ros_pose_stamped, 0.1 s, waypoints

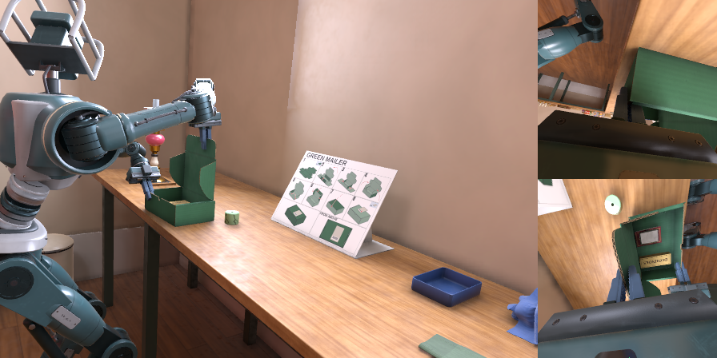R 533 -2 1044, 10 0 -99, -99 -1 -10, 8. L 375 112 839, -1 -70 -72, 100 0 -1, 3. Base. Camera -254 -1270 1226, 64 74 -19, 76 -64 8
right_pose: {position: {x: 0.5327, y: -0.0021, z: 1.0436}, orientation: {x: -0.709, y: 0.703, z: -0.036, w: 0.037}}
right_gripper: {position: 0.0079}
left_pose: {position: {x: 0.3751, y: 0.1115, z: 0.8393}, orientation: {x: 0.654, y: 0.657, z: -0.268, w: 0.263}}
left_gripper: {position: 0.0028}
base: {forward: 0.0000, left: 0.0000, turn_left: 0.000}

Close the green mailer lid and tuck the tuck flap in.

right_pose: {position: {x: 0.5327, y: -0.0020, z: 1.0293}, orientation: {x: -0.709, y: 0.703, z: -0.039, w: 0.039}}
right_gripper: {position: 0.0089}
left_pose: {position: {x: 0.3755, y: 0.1113, z: 0.8394}, orientation: {x: 0.654, y: 0.655, z: -0.270, w: 0.266}}
left_gripper: {position: 0.0001}
base: {forward: 0.0000, left: -0.0003, turn_left: -0.001}
